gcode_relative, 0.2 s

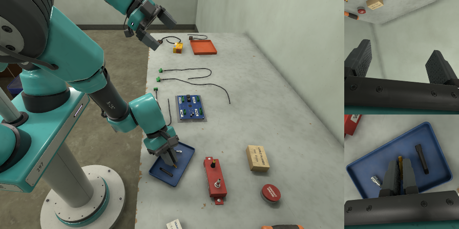R 594 -112 25, 44 -38 -81, -65 -76 0, 9. L 540 151 332, 79 -13 -60, 40 85 34, 94. Camera 623 -451 565, -6 71 -70, 100 10 2

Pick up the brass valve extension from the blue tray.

T1 G91 G1 X0.2 Y0.4 Z3.5 A0.5 B-0.2 C0.0 S0.0
T2 G91 G1 X0.4 Y-1.3 Z-1.0 A1.2 B-0.3 C-0.7 S90.0
